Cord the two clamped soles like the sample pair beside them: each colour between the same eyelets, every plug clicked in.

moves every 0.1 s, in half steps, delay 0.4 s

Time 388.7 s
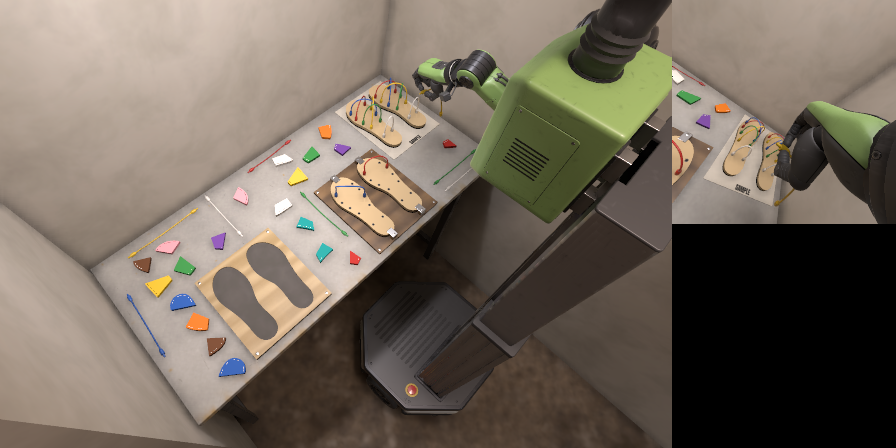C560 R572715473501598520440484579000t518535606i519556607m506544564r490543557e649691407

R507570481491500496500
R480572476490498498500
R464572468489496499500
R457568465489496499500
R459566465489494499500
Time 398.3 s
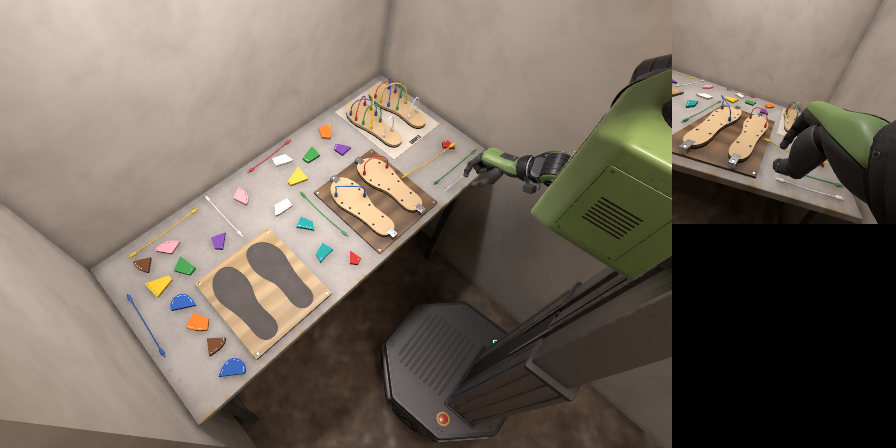C560 R598738419458591502440471575009t515530624i515563626m506544574r490540566e693675368

B500500578
R499498497 B500500578
B500500576
B500500571
R500500500 B500500564
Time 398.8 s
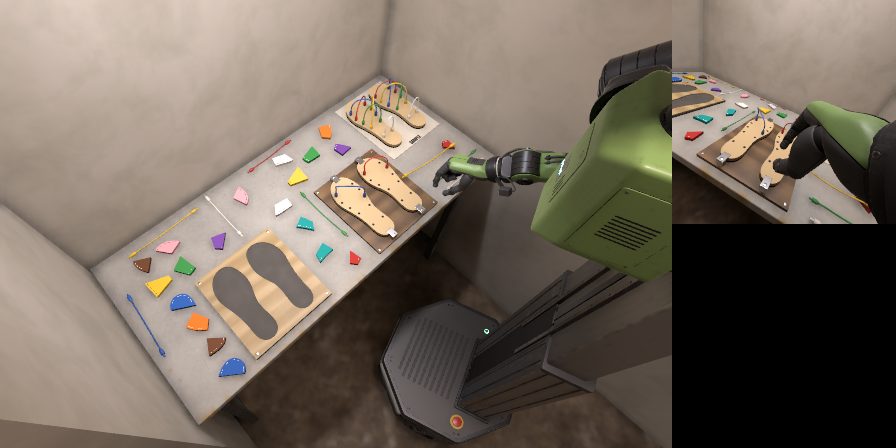C560 R574738409459591491423471556009t515530624i515563626m506544574r490540566e680675386

B500500556
B500500546
B500500534
B500500522
hold
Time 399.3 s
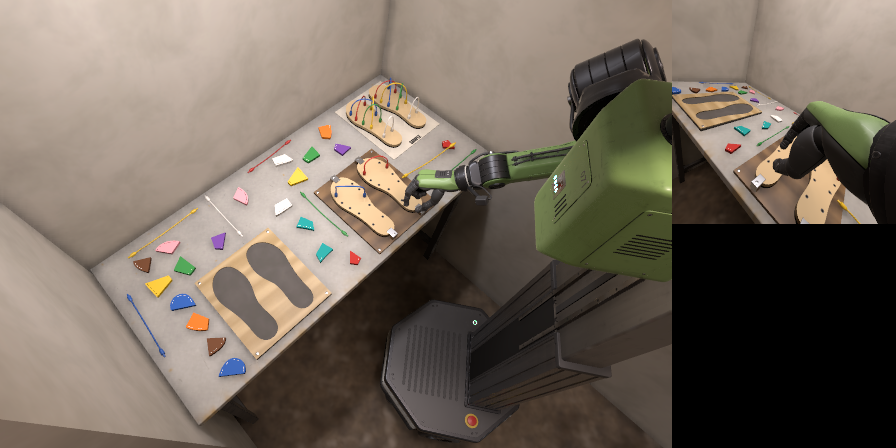C560 R556738395463591481411471535009t515530624i515563626m506544574r490540566e664675399

R501500503
hold
hold
hold
hold
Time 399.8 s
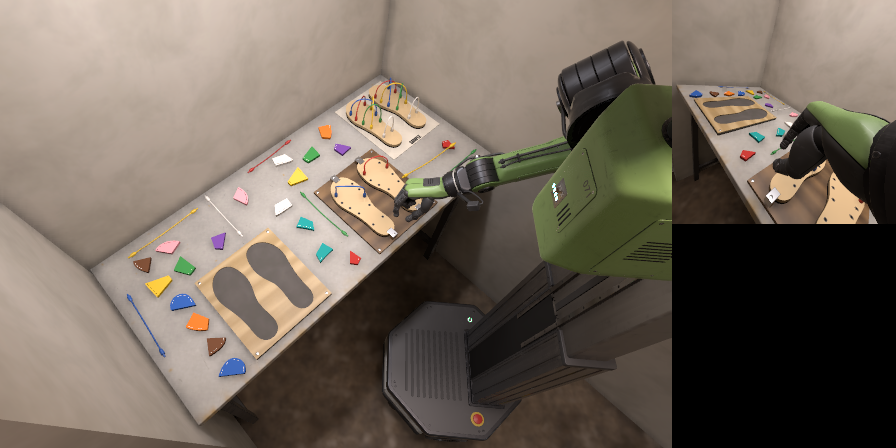C560 R551738390465591478409471529009t515530624i515563626m506544574r490540566e659675402

R500504500
R500514500e500516500
R500532500e500532500
R500546500e500546496
R498554499e498550490
R498552499e499550493
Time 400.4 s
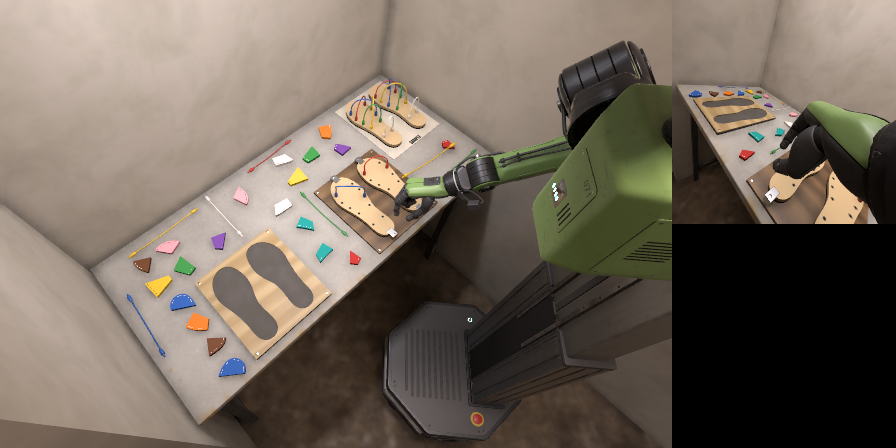C560 R551738391464591478409471529009t515530624i515563626m506544574r490540566e659676402

R498546499e499546497
R500542500e501544503
R500532500e502538510
Re501522507
hold
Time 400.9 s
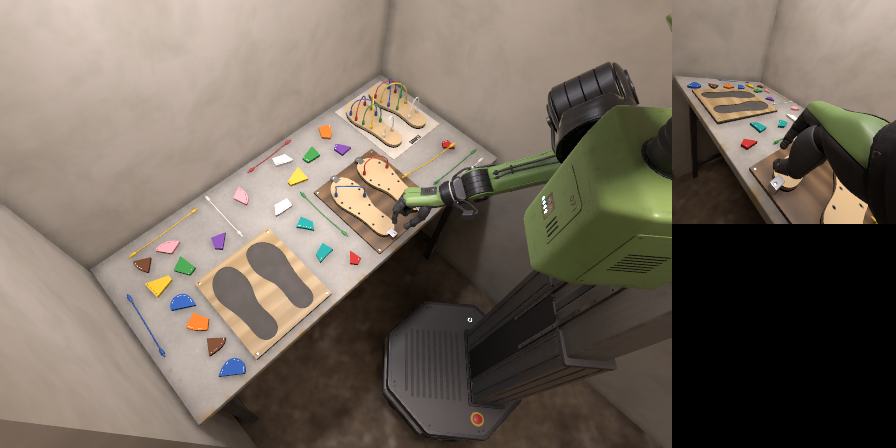C560 R551751391464591479409471529009t515530624i515563626m506544574r490540566e658688401

hold
hold
hold
R500506520498500499500
R500508544494498499500
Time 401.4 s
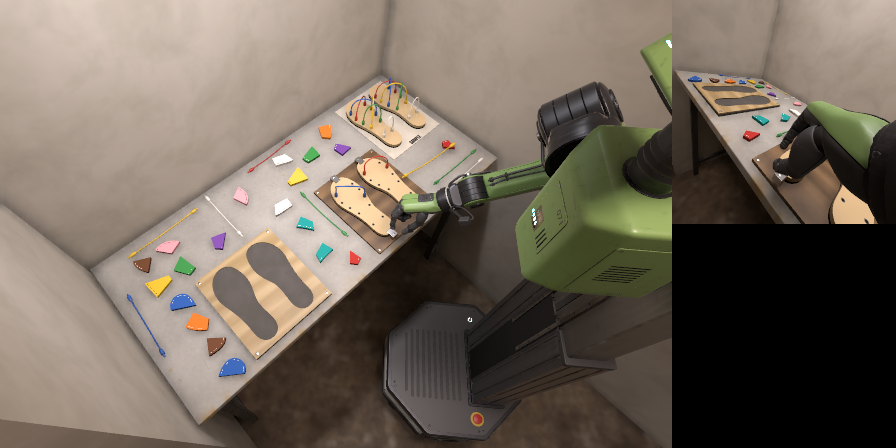C560 R551756391464591478409471529009t515530624i515563626m506544574r490540566e659693402

R502512567487498500500
R502514580482500501500
R504514588478502499500
R505510590476504500500
R506506591474504499500
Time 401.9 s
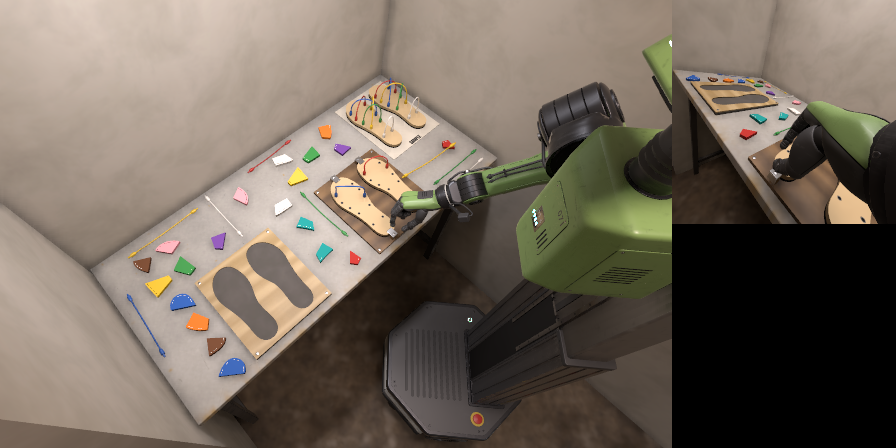C560 R551757396465590475408472529009t515530624i515563626m506544574r490540566e656689413

R509502595472506498500
R515500597471510496500
R518498599471512496500
R524500597472516494500
R530502593474520495500
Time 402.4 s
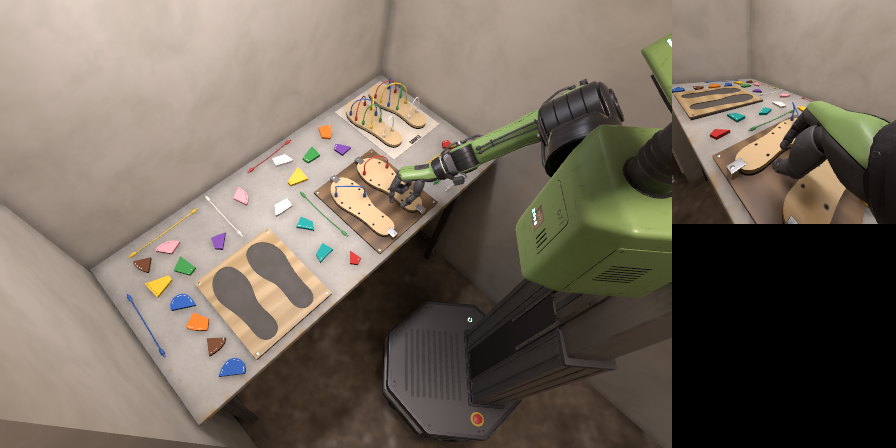C560 R553759420464583457409480536009t515530624i515563626m506544574r490540566e646677434

R538512584477524494500
R547522575481526493500
R548534553487526494500
R542540533494524495500
R530534516497518497500
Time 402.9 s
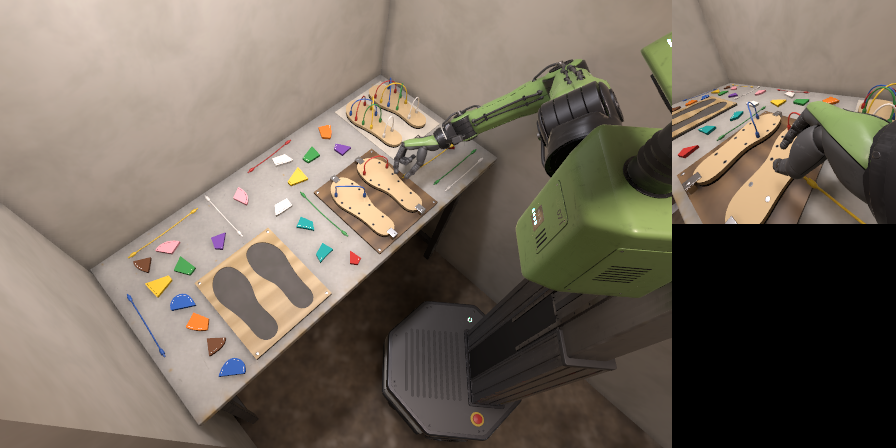C560 R559759445461571442415495552009t515530624i515563626m506544574r490540566e641673440

R519524507499510497500
R510514502499506497500
R506508501
hold
hold
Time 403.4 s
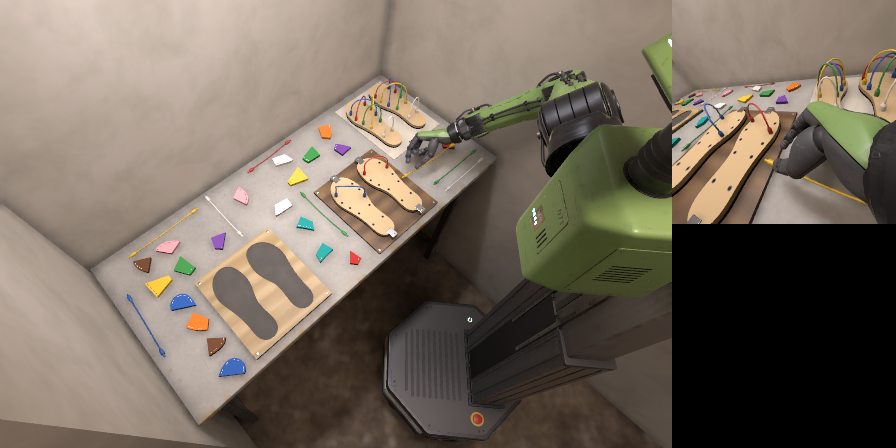C560 R570767456452568444427504568009t515530624i515563626m506544574r490540566e642678435

hold
hold
R494510495499506497500i500499500
R488518488496514494500t501504499i501494498m500500499r500500499
R483522484496514494500t500502500i500499500m499500500r500500501
R486522483499512497500m500500501
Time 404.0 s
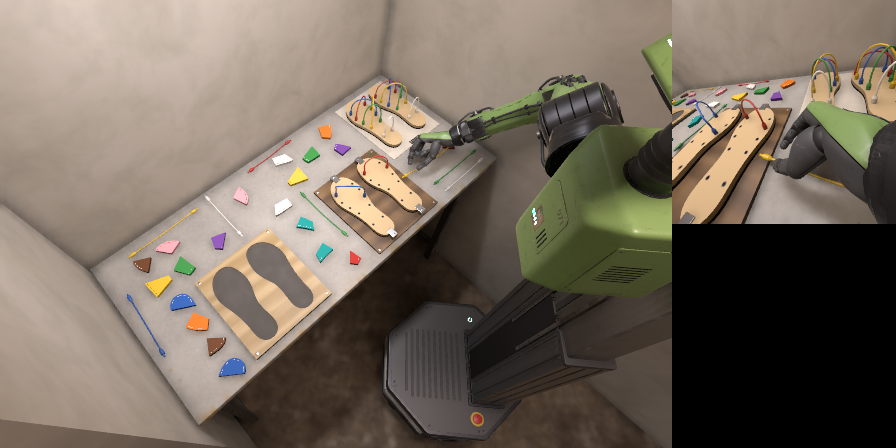C560 R571768456452568445428505569009t515530624i515563626m506544574r490540566e642679435

R489518486m500500501r500500501
R493512492502504501500
R495506496
hold
hold
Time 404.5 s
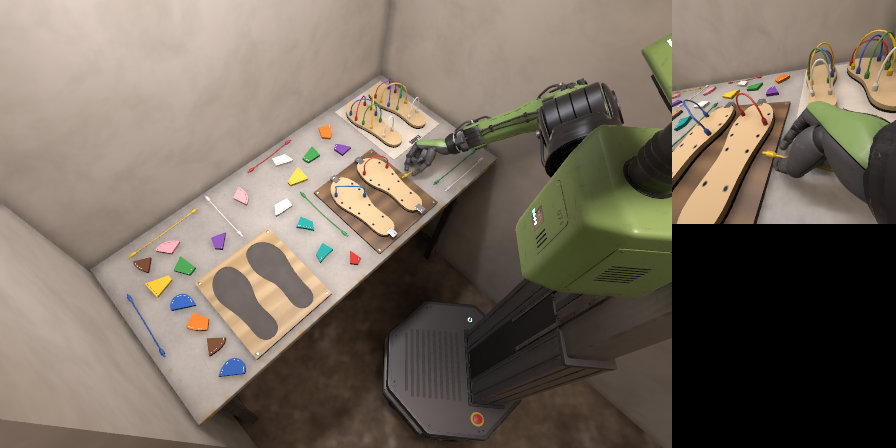C560 R567774453449569449436509576006t515532624i515562626m506544575r490540567e643683431

R500500500t500504500i500495500
Rt500505500i501494500
Ri501494500
Rt500504500i501494500
Rt500504500i501494500
Rt500504500i501494499
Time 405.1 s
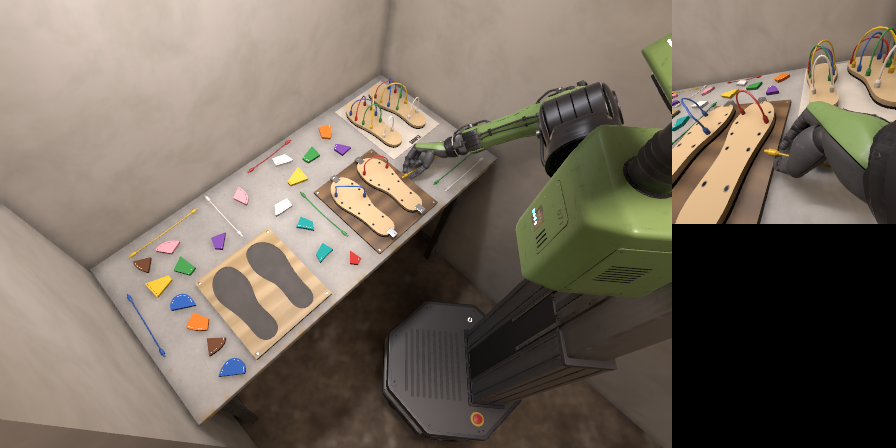C560 R567774452448569450436508577004t515533624i515560626m506544575r490540567e643684430

Rt500505500i500498499
Rt500504499i500494498m500500499r500500499
Rt500507497i501491497m500500497r500500497
Ri502490497
Rm500500497r500500497
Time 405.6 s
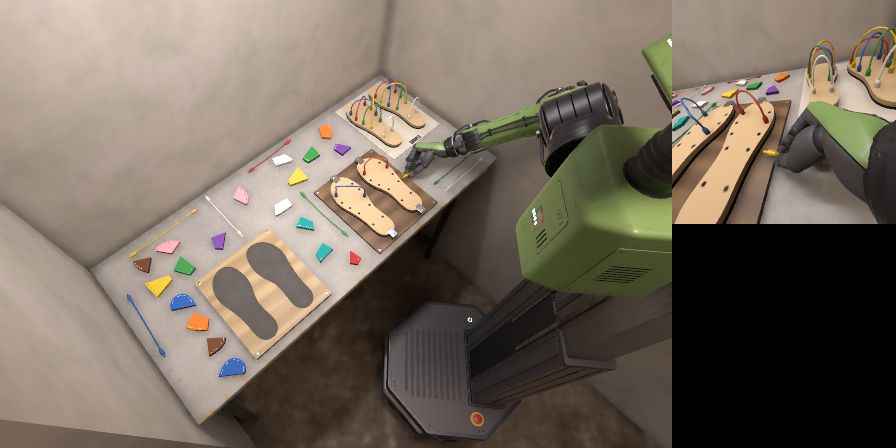C560 R567774452448569450436508577000t515537625i517554626m506544575r490540567e643684430

Rm500500497r500500497
Rt500508498m500500497r500500497
Rm500500497r500500497
Rm500500497r500501498
Rr500501498
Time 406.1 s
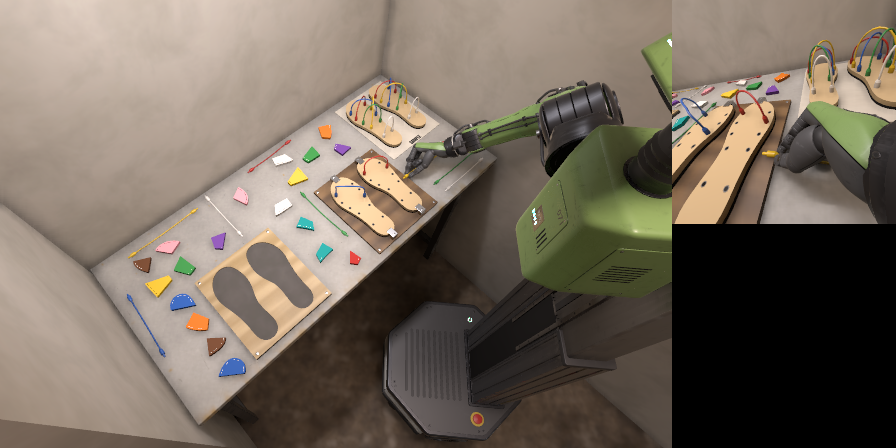C560 R567774452448569450436508577000t515537625i517552626m506544571r490540563e643684430

Rm500500498r500501499
hold
R500492500498498499500
R499480502496496498500
R499460506492490498500
R499440511487484500500
R498422510480478500500
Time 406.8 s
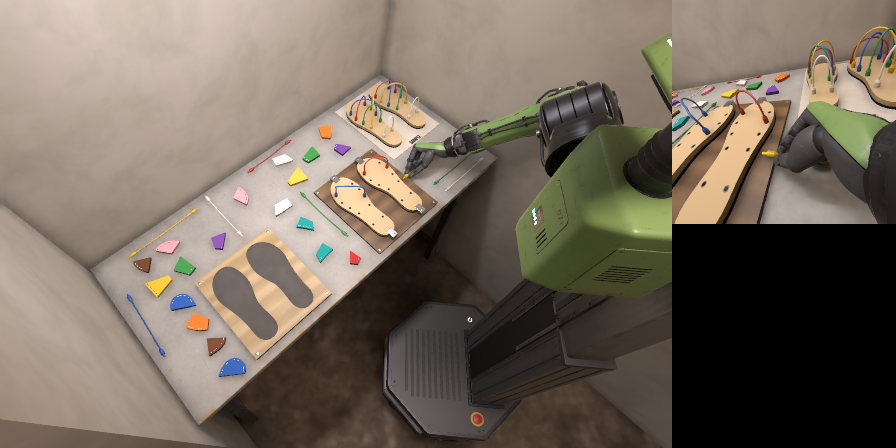C560 R567774452448569450436508577000t516537625i517552626m506544566r490541559e643684431

R495414506475474497500t500509497i501491497r500501499
R488414501473472501500
R481416498473472505500
R479416497474472508500
R475418497479474508500
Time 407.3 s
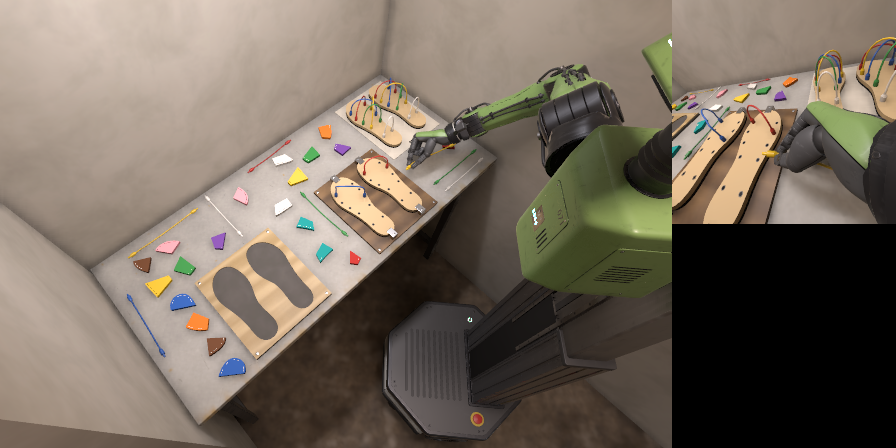C560 R567760454456563436427517566000t516537625i517552626m506544566r490542559e640668443

R447442500498482508500r500499501
R416468501520490509500
R403482499533496511500
R408486499537500511500
R420488501537500511500
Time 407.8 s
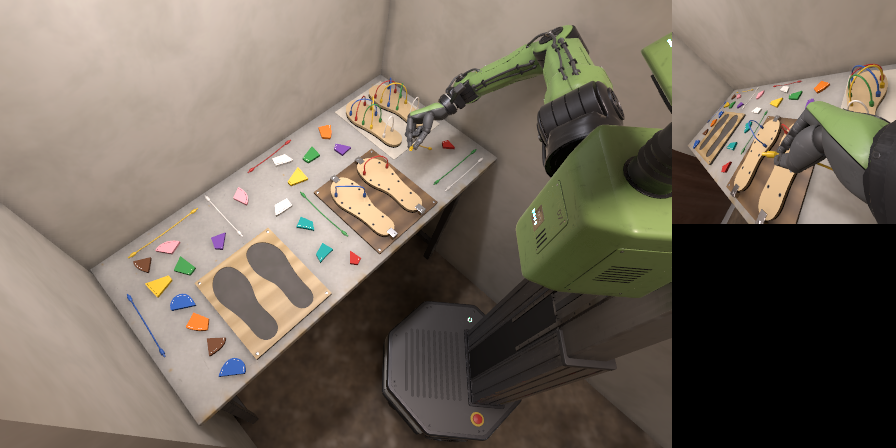C560 R561737453472546416413525542000t515537625i517552626m506544566r490542558e630656452

R429490500537500511500
R438490500537500511500
R445490501536502512500
R453490502537502511500
R459492503537502511500
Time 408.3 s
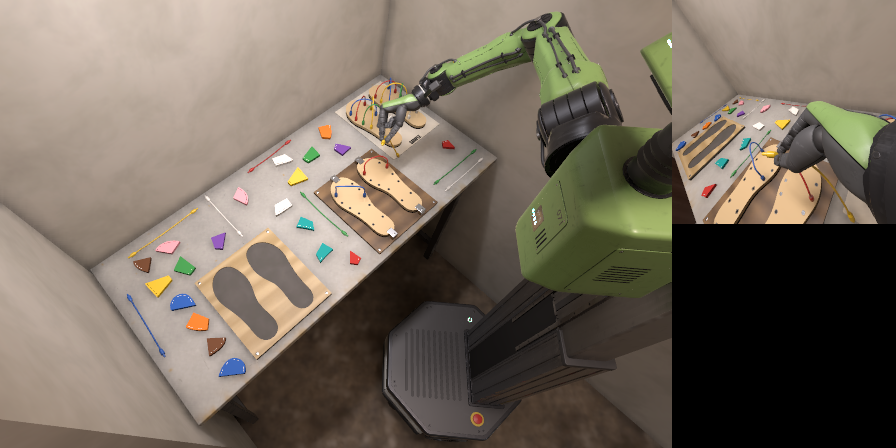C560 R538734453470567432410504543000t515537625i517552626m506544566r490541559e623653454

R463494505538500509500
R466496506538500509500
R471498506537502506500
R475500506538502504500
R479502508539500502500
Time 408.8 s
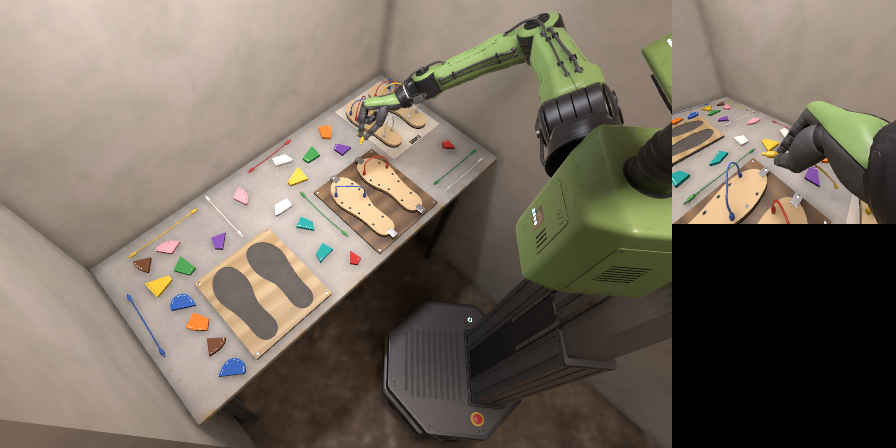C560 R525732455462582458411480541000t515537625i517552626m506544566r490541559e622656454

R481504509539500502500
R482506509538502500500
R485508509538502498500
R487510509537500495500
R489512510538500493500
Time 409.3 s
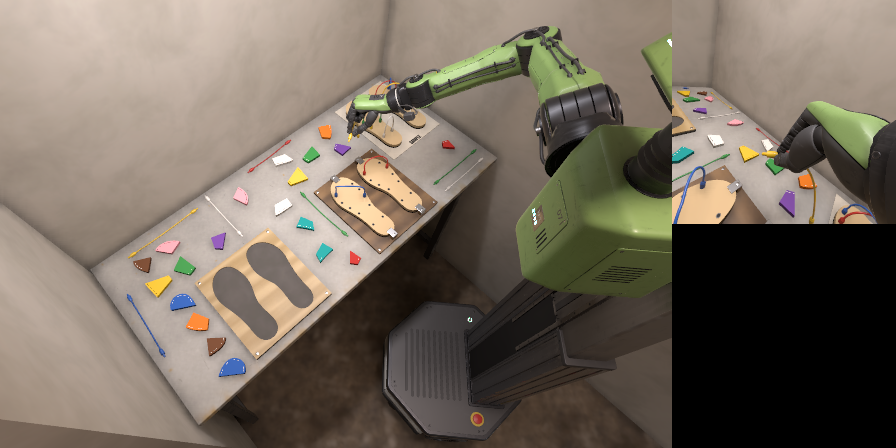C560 R518732458458590489412463531000t515537625i517552626m506544566r490541559e623664451

R489512510537500491500
R490514508536500488500
R490514508535498486500
R487514509534498483500
R485514509535498481500
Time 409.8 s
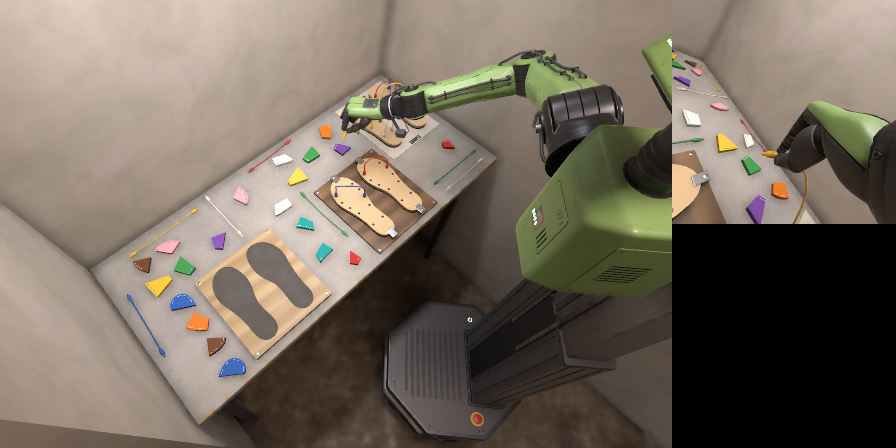C560 R514735462462590521411459518000t515537625i517552626m506544566r490541559e622676445

R483512508533496480500
R482510511532496478500
R481506513531496477500
R477500516529496476500
R476494520527496475500
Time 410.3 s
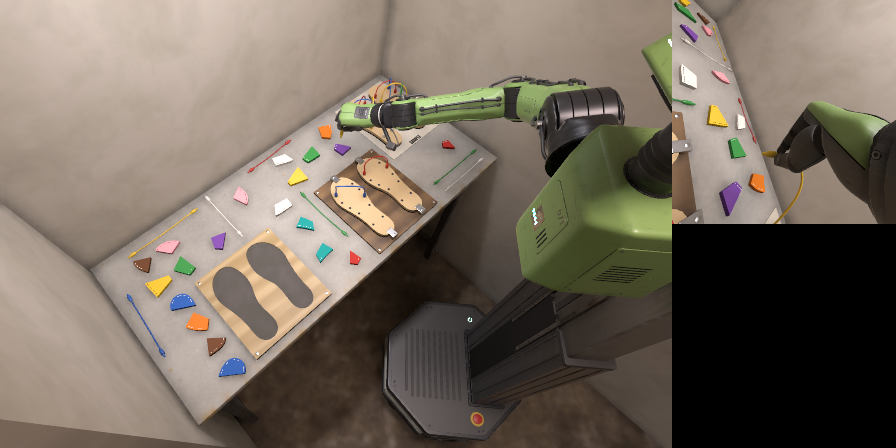C560 R511738466475584548405469505000t515537625i517552626m506544566r490541559e617688437

R477490520523496478500
R482488520519496482500
R488488516512498488500
R493492510508500493500
R496496505
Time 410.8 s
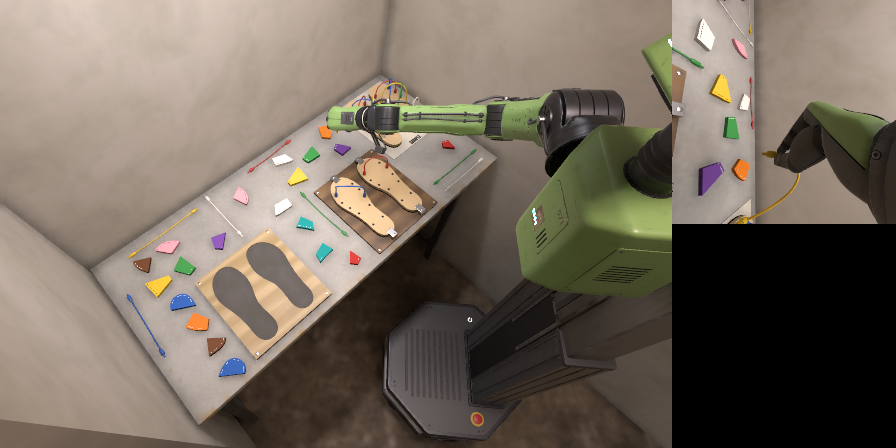C560 R506738471490573568401491495000t515537625i517552626m506544566r490541559e606695430

hold
hold
hold
hold
B500500501
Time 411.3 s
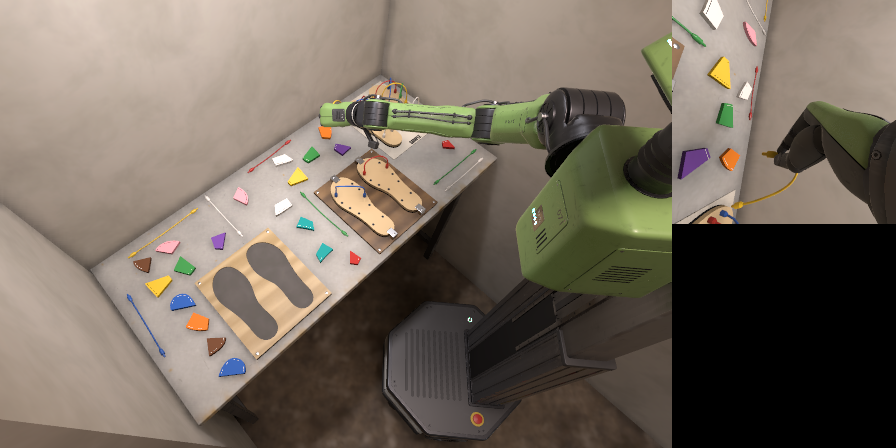C560 R504736474495567574400499493000t515537625i517552626m506544566r490541559e602696430

B500500510
B500500527
R497498497 B500500546
B500500559
B500500563
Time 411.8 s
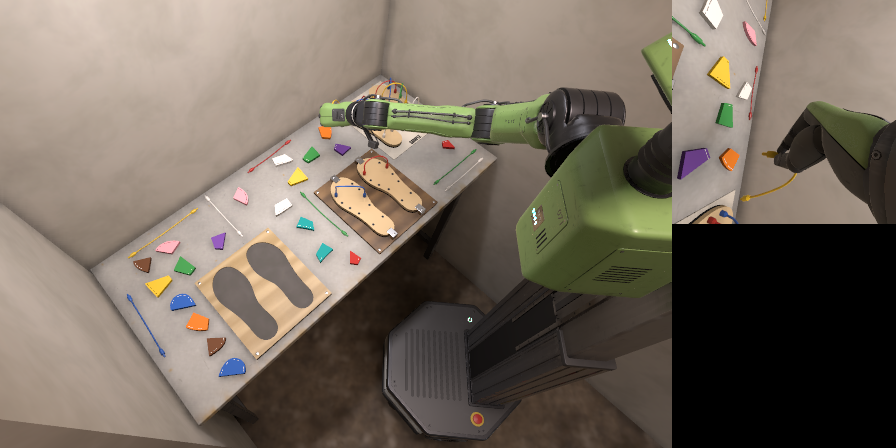C560 R504736474494567574400499493000t515537625i517552626m506544566r490541559e602696429

R499500497 B500500561
B500500552
B500500537
R501500503 B500500517
R503500503
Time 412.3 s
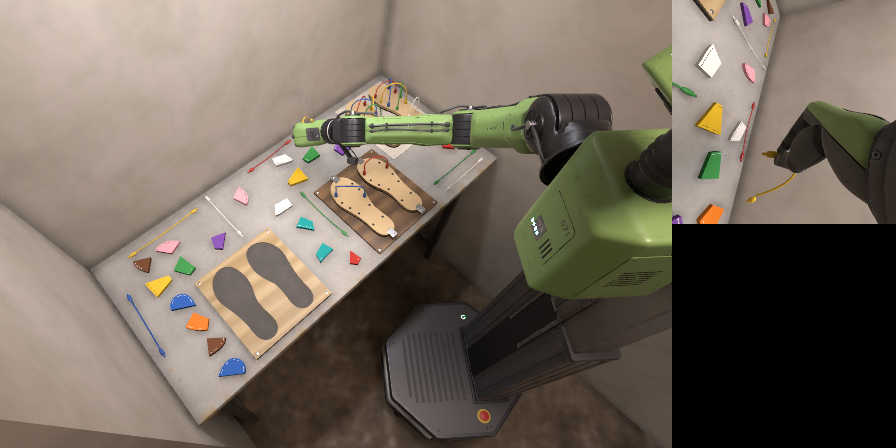C560 R478736449481568571403499475000t515537625i517552626m506544566r490541559e582696423

hold
hold
hold
hold
R500500500500500500500
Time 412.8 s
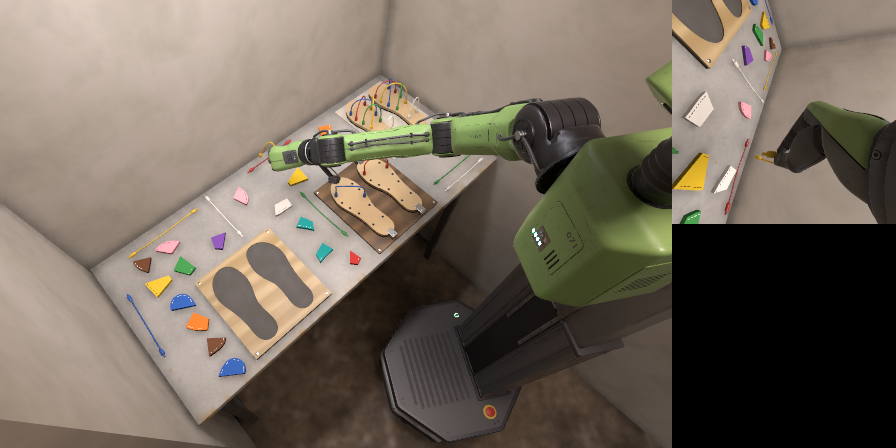C560 R468736436475567569406499466000t515537625i517552626m506544566r490541559e575696421

hold
hold
hold
hold
hold
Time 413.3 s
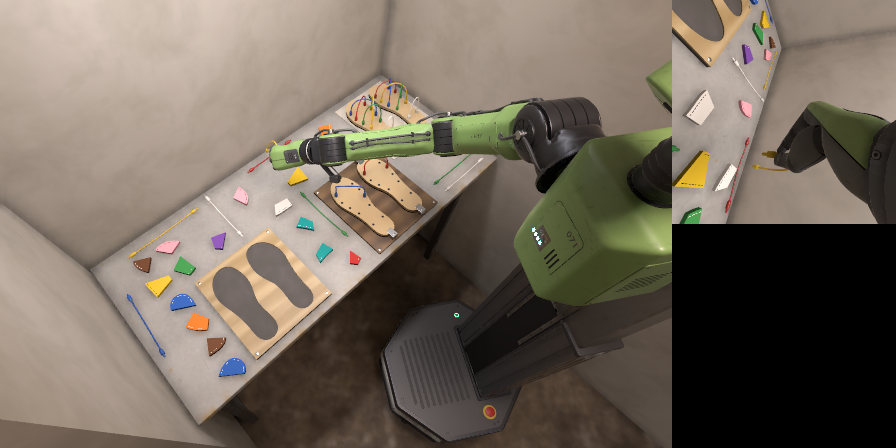C560 R469736437475567569406499466000t515537625i517552626m506544566r490541559e576696421

hold
hold
hold
hold
hold
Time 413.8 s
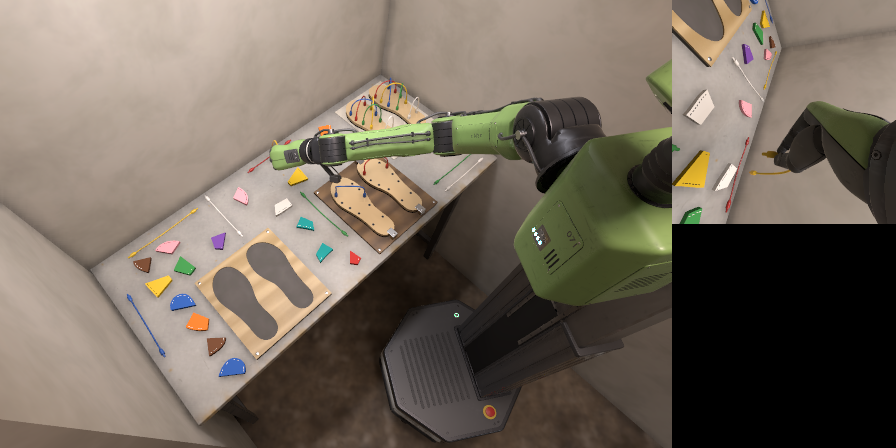C560 R469736437475567569406499466000t515537625i517552626m506544566r490541559e576696421

hold
hold
hold
hold
hold
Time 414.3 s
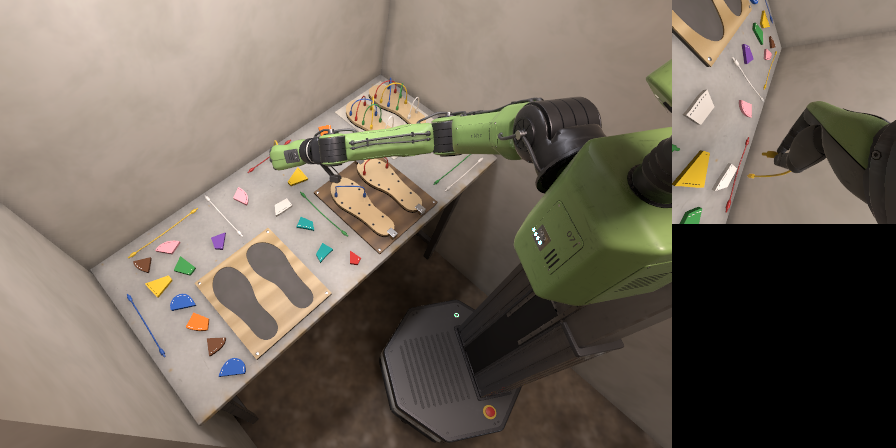C560 R469736437475567569406499466000t515537625i517552626m506544566r490541559e576696421

hold
hold
hold
hold
hold
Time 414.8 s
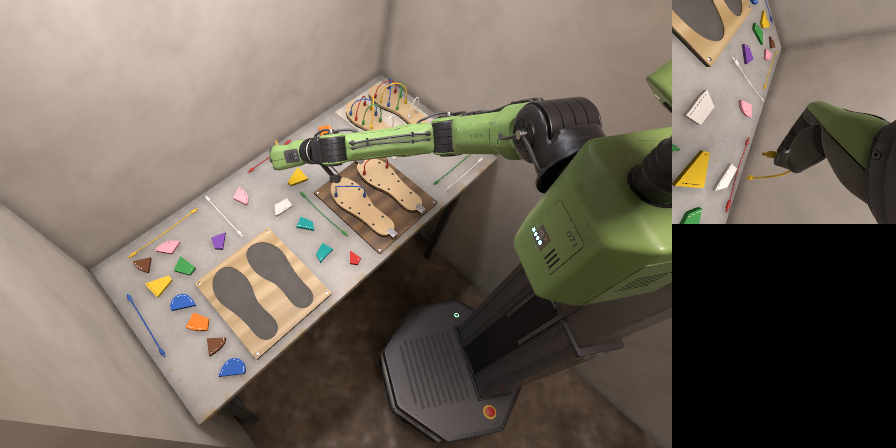C560 R469736437475567569406499466000t515537625i517552626m506544566r490541559e576696421

hold
hold
R503498503503494503500
R507498510505486509500
R513498515505476513500
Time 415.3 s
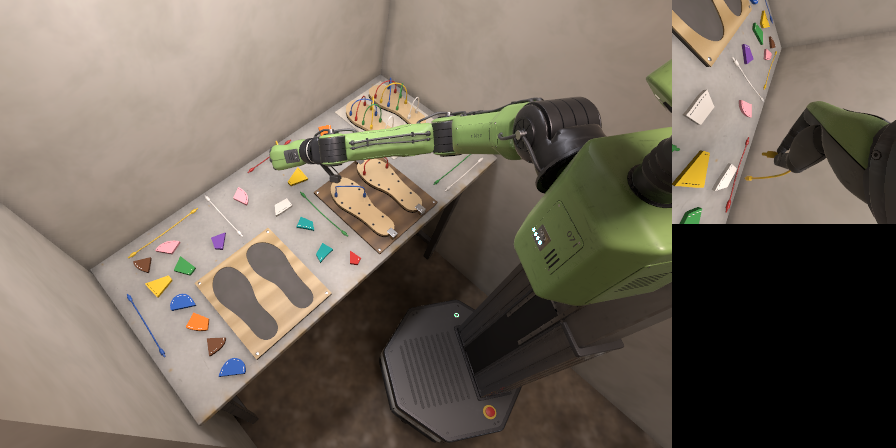C560 R469736437475567569406499466000t515537625i517552626m506544566r490541559e576696421

R517498515507470514500
R522500510505466513500
R523502506503464512500
R527504504500464509500
R532506502499464506500
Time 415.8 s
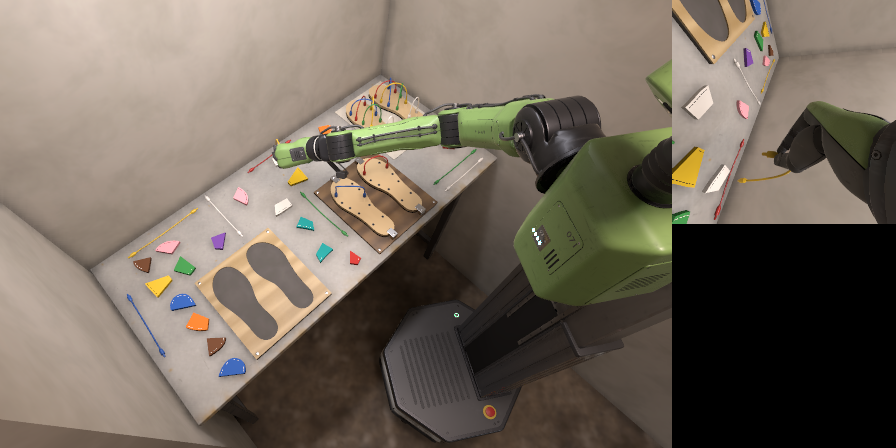C560 R470736439459562567412493452000t515537625i517552626m506544566r490541559e582691428

R538508500500464504500
R542510500499464502500
R548510500497464501500
R553510500496462498500
R558510503496462498500
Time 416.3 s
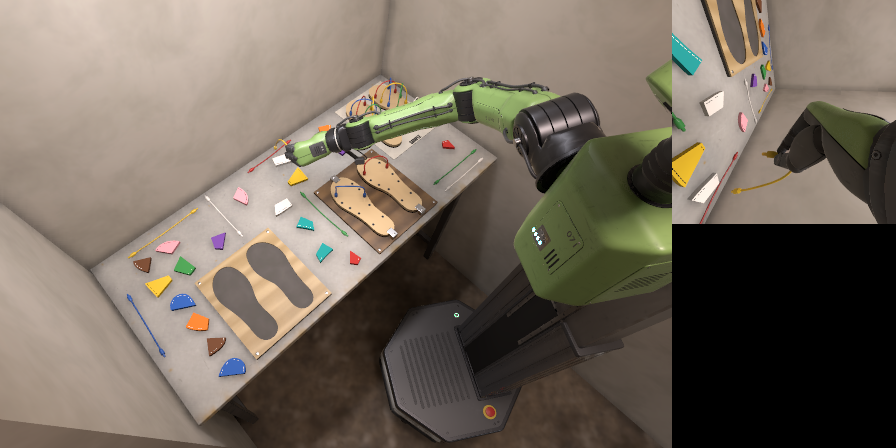C560 R477737439435557549434488426000t515537625i517552626m506544566r490541559e590680438

R565510503499464497500
R568508505499464497500
R572504507497464497500
R578502507497464497500
R583500507499462497500
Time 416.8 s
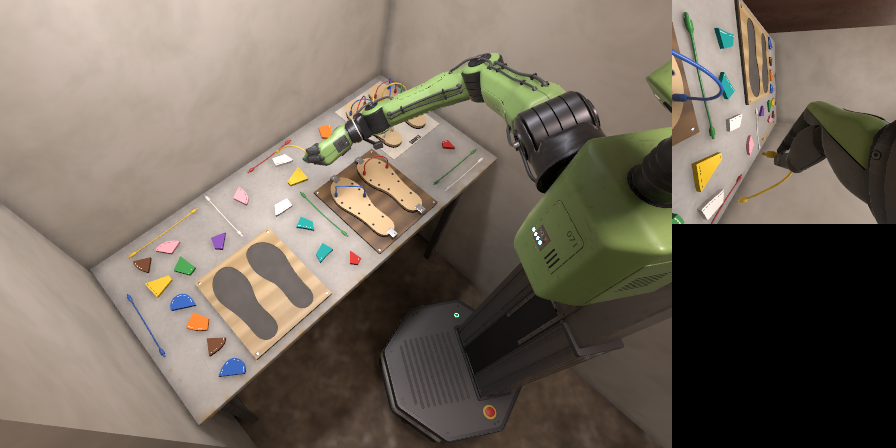C560 R491740439423559523462487408000t515537625i517552626m506544566r490541559e594670444

R586496509501462498500
R588492510498464499500
R591488509497464501500
R595484509498462504500
R595480509497462505500
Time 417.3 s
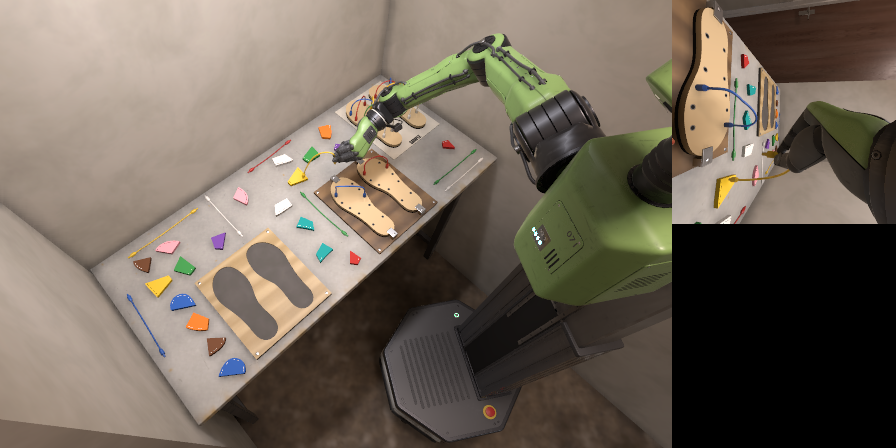C560 R512741440421561496495486401000t515537625i517552626m506544566r490541559e596661448

R596476507497464507500
R596472507495466511500
R594468506494466513500
R581470502494472513500
R562474500495478511500
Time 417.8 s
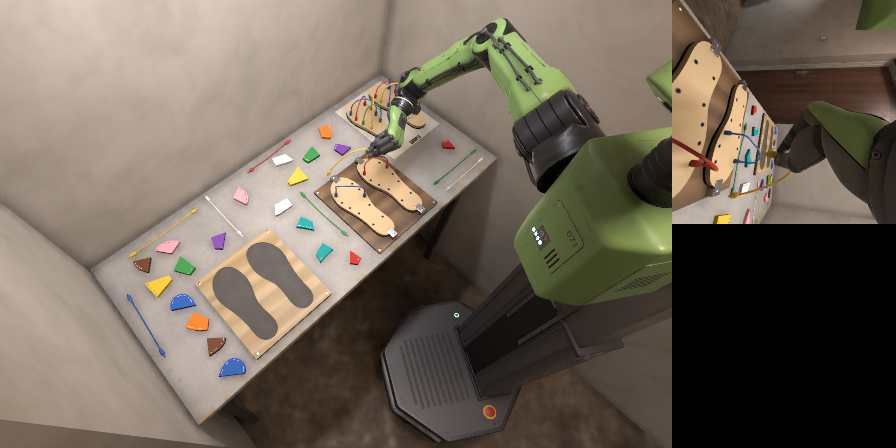C560 R538736442425558468528485405000t515537625i517552626m506544566r490541559e597654450

R540480499496486509500
R523488498497492505500
R512494499
R503498499500498500500
hold
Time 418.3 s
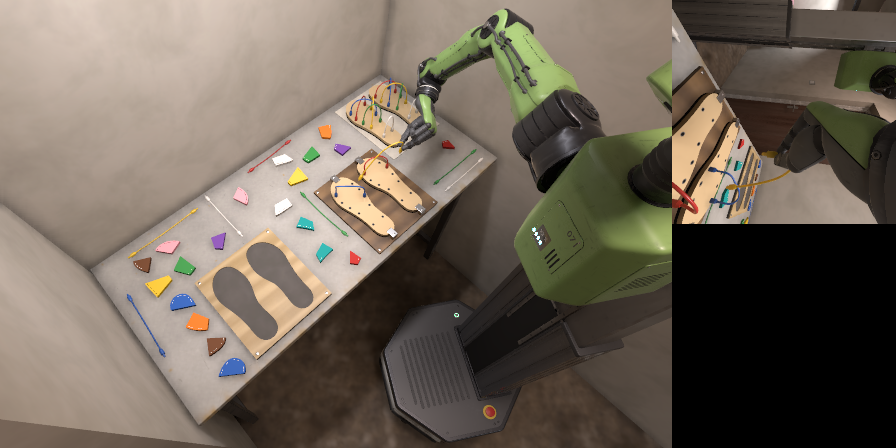C560 R557729442428548450550485415000t515537625i517552626m506544566r490541559e599650451

hold
hold
hold
R501500498
hold
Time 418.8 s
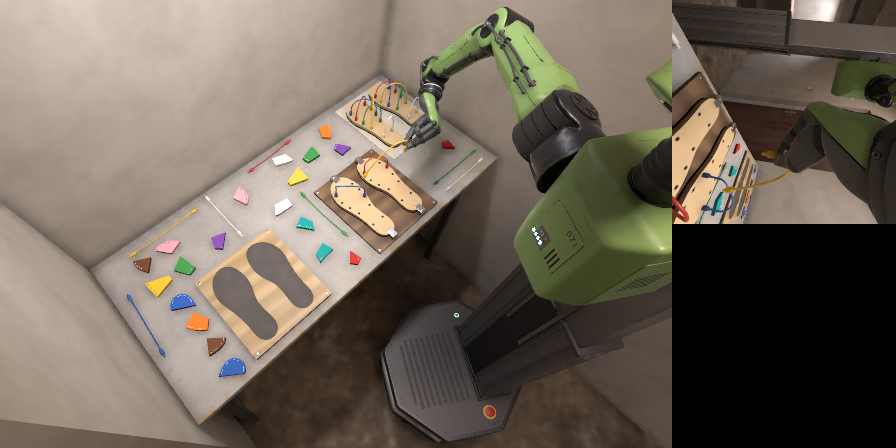C560 R558728442429547448552485416000t515537625i517552626m506544566r490541559e599649451

hold
hold
hold
R501500498501498507500
R501502498504498515500
R503504499507496523500
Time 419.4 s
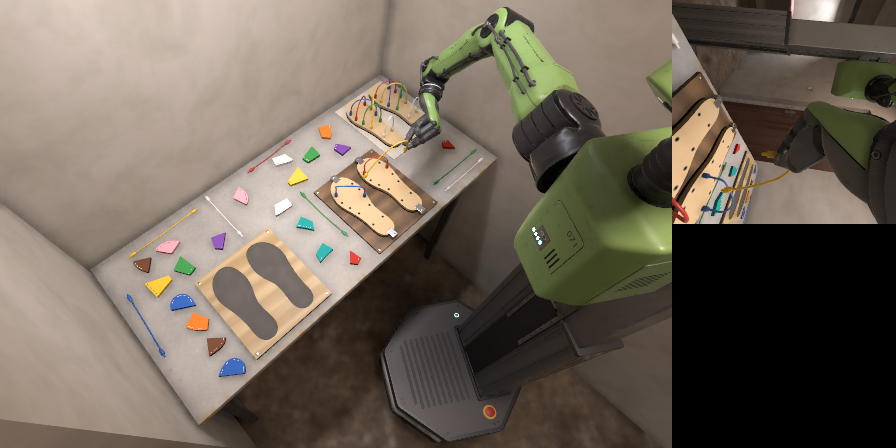C560 R558728442429547448552485416000t515537625i517552626m506544566r490541559e599649451

R503504499509496528500
R503502499508496526500
R503502499506498520500
R502502501504498515500
R500500500505498509500
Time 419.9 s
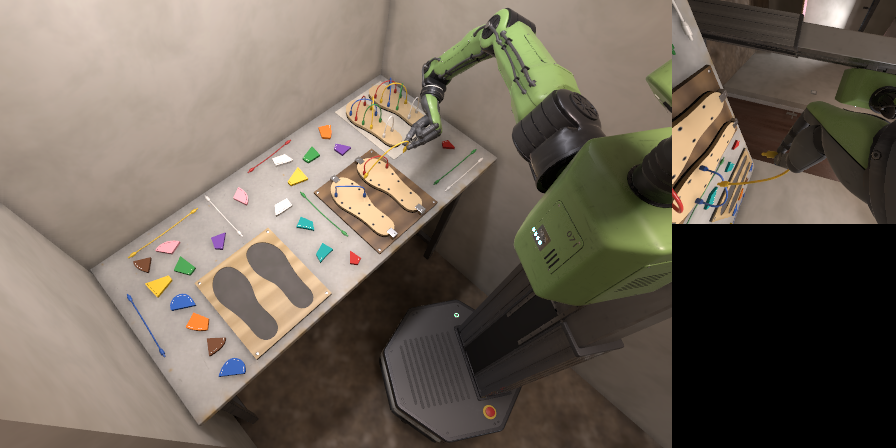C560 R558729442424538448555497417000t515537625i517552626m506544566r490541559e600650451

hold
hold
hold
hold
hold
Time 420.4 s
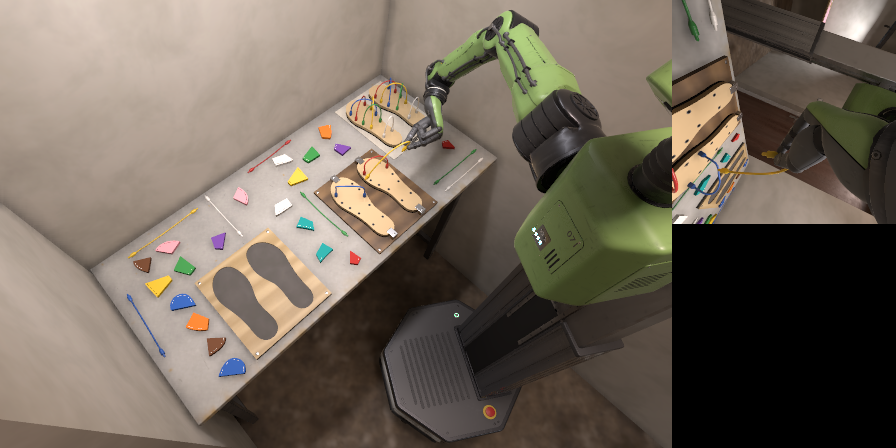C560 R559729442421531448557507418000t515537625i517552626m506544566r490541559e601651451

R501498498499500502500
hold
R500500500
R500500500
hold
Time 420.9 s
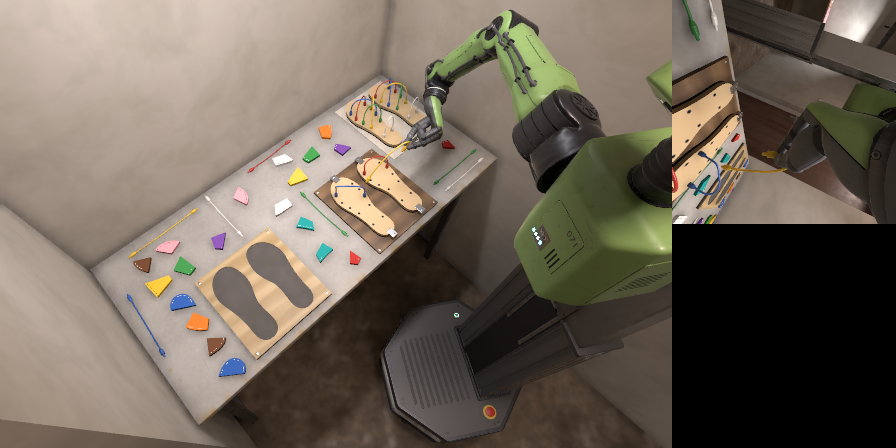C560 R559728442421531448557507418000t515537625i517552626m506544566r490541559e602651451

hold
hold
hold
hold
hold
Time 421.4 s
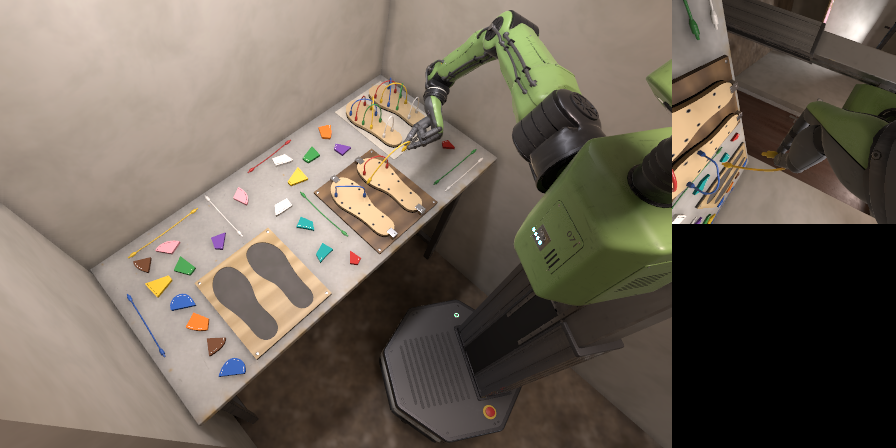C560 R559728442420531448556507418000t515537625i517552626m506544566r490541559e602651451

hold
hold
hold
hold
R500498500497502492500
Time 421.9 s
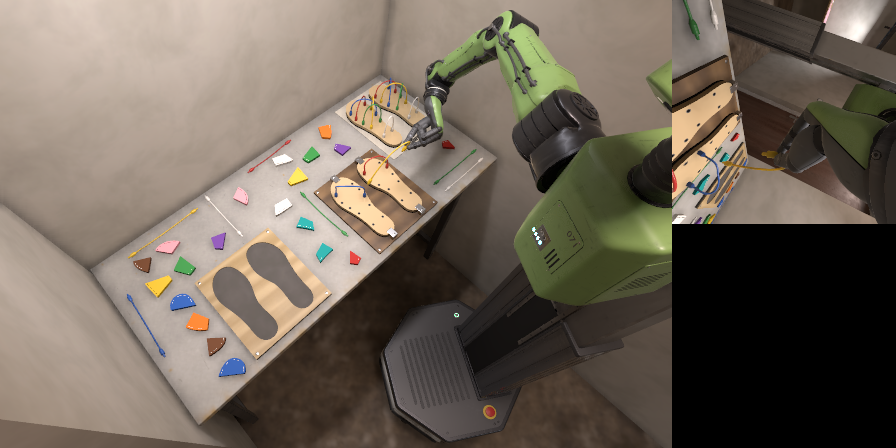C560 R559728442420531448556507418000t515537625i517552626m506544566r490541559e602651451

R498498499496502485500
R497498501494504480500
R497496501492504474500
R497496501491504472500
R497496501491504472500
R498496499493504477500
